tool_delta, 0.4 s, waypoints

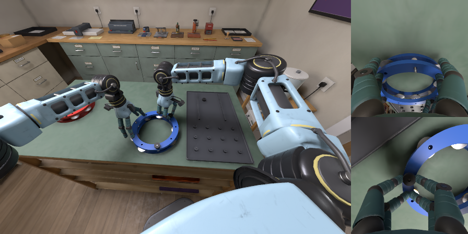R -41 443 406, 0 100 0, -55 0 -84, 18, tips 18 -17 130, 19 17 130, -19 6 127, -19 -6 127. L -196 450 346, 21 98 -4, 20 0 98, 112, tips 19 66 131, 19 -66 131, -19 -66 131, -19 66 131. Base. Head -26 49. Camera 497, 0 76 65, 100 0 0

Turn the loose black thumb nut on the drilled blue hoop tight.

R505485500500500607486t500510497i500483493m500494497r500506498 L502500510500502499500m500517505r500488504 B500500500
